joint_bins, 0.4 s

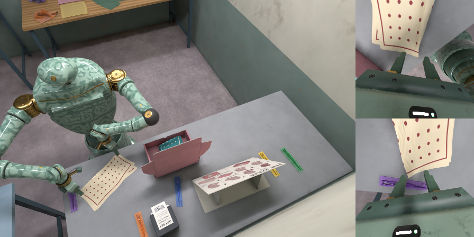R joints 99 42 -104 108 -126 78 -74, 512 -159 855, 19 12 -98, 83 51 22, 47. L joints 98 22 -106 129 103 -106 83, 361 79 855, 18 10 -98, -84 -50 -21, 47. Torso joints 267. Base. Camera 998 218 2039, -50 22 -84, 39 92 1

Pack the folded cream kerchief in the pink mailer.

140 122 134 124 143 154 144 119 133 144 148 126 149 133 74 109 128 128 128 128
